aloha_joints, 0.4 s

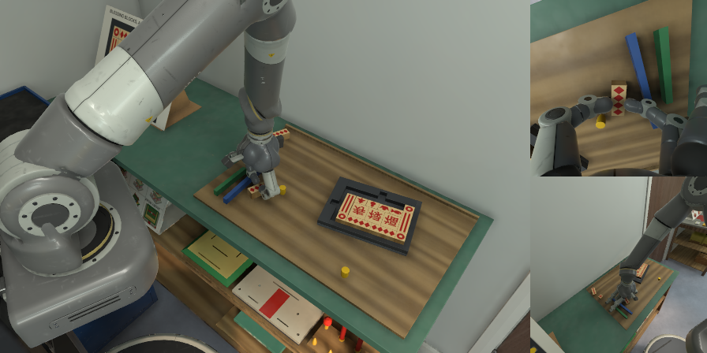R joints 2 51 30 115 -58 30 -33, 492 206 33, 0 5 -100, -1 100 5, 17, tips 0 -21 158, 30 124 157, 0 18 160, -30 123 158. Torso joints 838. Camera 124 -485 805, 36 64 -68, 87 -49 0
[0.036, 0.886, 0.524, 2.008, -1.021, 0.526, -0.573, 0.11, 0.000, -0.021, 0.158, 0.030, 0.124, 0.157, 0.000, 0.018, 0.160, -0.030, 0.123, 0.158, 0.838]

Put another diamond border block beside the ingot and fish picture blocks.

[0.040, 0.879, 0.529, 2.011, -1.017, 0.532, -0.579, 0.01, 0.000, -0.020, 0.156, 0.030, 0.111, 0.167, 0.000, 0.014, 0.158, -0.030, 0.115, 0.165, 0.838]
